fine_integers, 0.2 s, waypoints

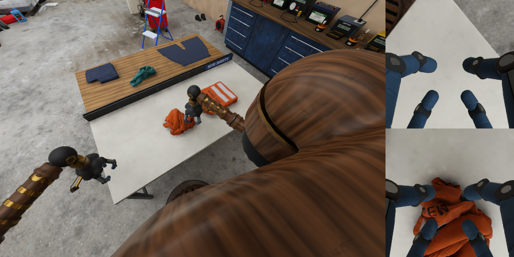R 551 -358 120, 0 0 -100, 0 100 0, 64, tips 0 -42 179, 42 0 179, 0 42 179, -42 0 179. L 500 300 179, -1 0 -100, 0 100 0, 59, tips 0 40 179, 39 0 179, 0 -39 179, -39 0 179. Base. Head -34 60. Camera 90 -37 959, 41 -28 -87, -56 -83 0
55119,-35764,11971,-2,31370,-62,6439,0,-4239,17867,4162,2,17879,2,4160,17879,-4161,2,17879,49965,30011,17902,-10,-31359,0,5945,0,3975,17912,3932,2,17866,0,-3930,17867,-3932,1,17866,0,0,0,-5934,10555

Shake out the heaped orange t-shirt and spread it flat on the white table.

55037,-35690,6620,-3,31427,33,6390,0,-4305,17935,4200,2,17891,1,4199,17891,-4200,2,17891,49997,30007,17886,117,-31429,79,5966,0,3966,17914,3952,2,17870,0,-3951,17870,-3952,1,17870,1,0,0,-5934,10555
